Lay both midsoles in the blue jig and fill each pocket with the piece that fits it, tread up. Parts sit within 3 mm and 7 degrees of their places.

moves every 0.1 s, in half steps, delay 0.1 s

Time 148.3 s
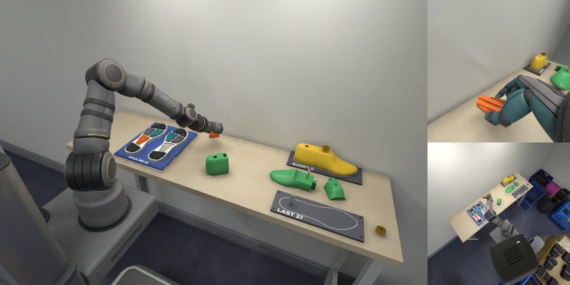C534 R501645488499579561600499502019t512516604i513559605m505536554e425559424

R449490486500414502500
R451492488500414502500
R451494486500414502500
R453498485499416502500
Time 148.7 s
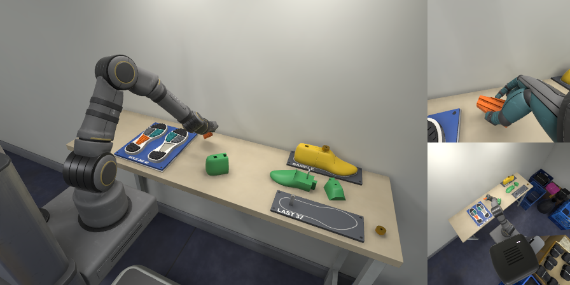C534 R492643486473579555589499546020t513516604i513559605m505537553e436553415

R451498486499416502500
R453500485498416500500e531528517
R451500488498416500500
R451500488498416500500
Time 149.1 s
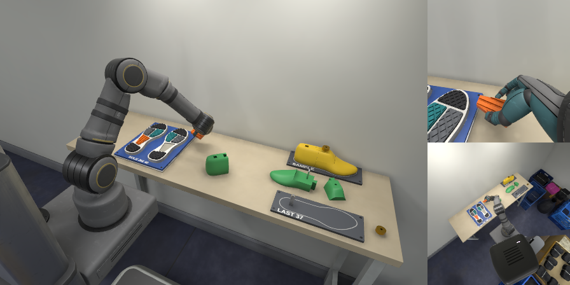C534 R483643483451579537560500580020t513516604i513559605m505537553e442555414

R449500488499416502500
R448500489500416502500
R446502491500414502500
R446502491500414500500
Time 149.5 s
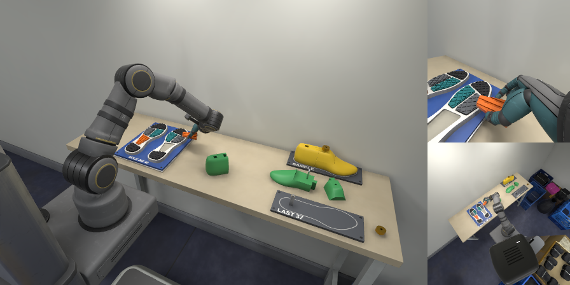C534 R474643480439579509514500599020t513516604i513559605m505537553e447562419

R446502491500416500500
R444502490500416500500
R442502490498416500500
R442504490498416500500
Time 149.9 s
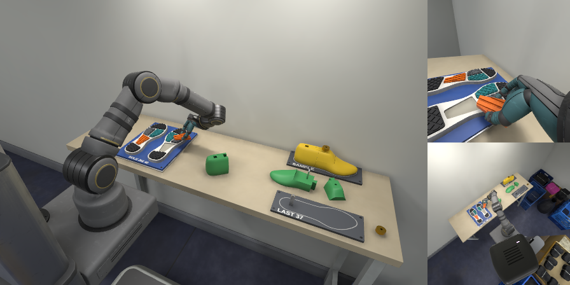C534 R467643479441579485475500597020t513516604i513559605m505537553e449567423

R440504491498416500500
R442506490500416500500
R444510490500420500500
R446516489500424502500
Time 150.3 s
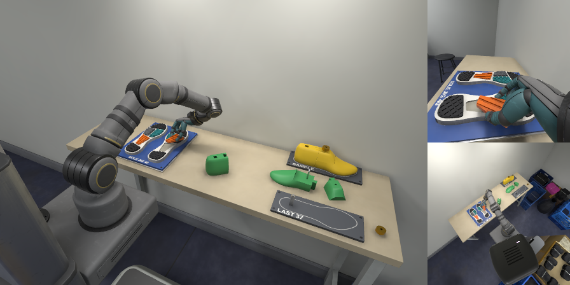C534 R457644476456579458431500573020t513516604i513559605m505537553e447576429

R454524491500438502500
R467530492500454500500
R480526495500472500500
hold
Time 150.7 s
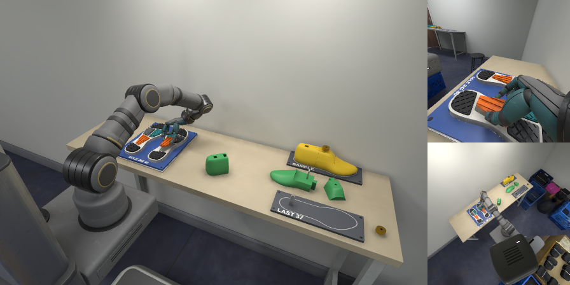C534 R451647474470579446413500549020t513516604i513559605m505537553e445580433

hold
hold
hold
hold
hold
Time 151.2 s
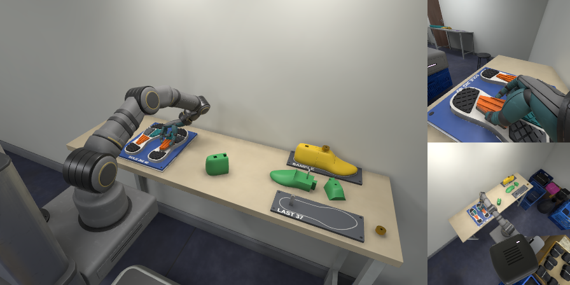C534 R450649474473579445410500543020t513516604i513559605m505537553e444582434

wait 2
R500502498500500502500
R499506496501502504500
R499510496
R500512498
R500512498500500502500
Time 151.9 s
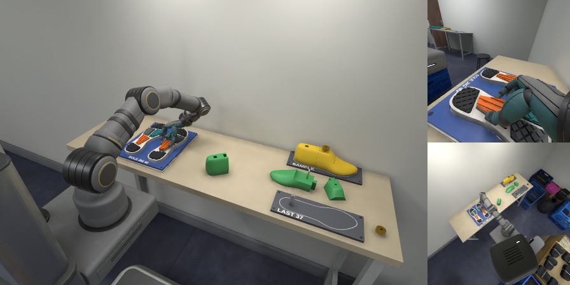C534 R450650474472579445410498544020t513516604i513559605m505537553e445582434

R500512500
hold
R502504500
R501504498
